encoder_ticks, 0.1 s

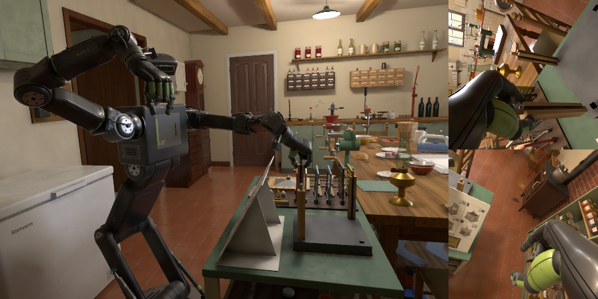R joints 10 116 25 111 111 -79 30, 375 -359 487, 0 0 -100, 100 0 0, 22, tips 15 21 124, 15 72 125, 6 43 74, -10 40 66, -21 39 60. L joints 84 3 -76 53 29 -102 47, 639 119 245, -15 49 -86, -96 -28 0, 10, tips 15 -28 124, 15 -63 126, 7 -44 68, -10 -41 61, -21 -40 55. Torso joints 441. Base. Camera 940 -1008 514, -49 86 -17, 87 49 -4
2166,3369,2337,3306,3308,1151,2390,22,15,21,124,15,72,125,6,43,74,-10,40,66,-21,39,60,2999,2078,1189,2656,2379,885,2577,10,15,-28,124,15,-63,126,7,-44,68,-10,-41,61,-21,-40,55,441,0,0,2048

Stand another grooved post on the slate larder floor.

2166,3369,2337,3306,3308,1151,2390,22,15,21,124,15,72,125,6,43,75,-10,40,66,-21,39,60,2997,2082,1189,2662,2379,883,2579,0,15,-31,124,16,-60,125,6,-44,69,-10,-41,60,-21,-40,55,441,0,0,2048
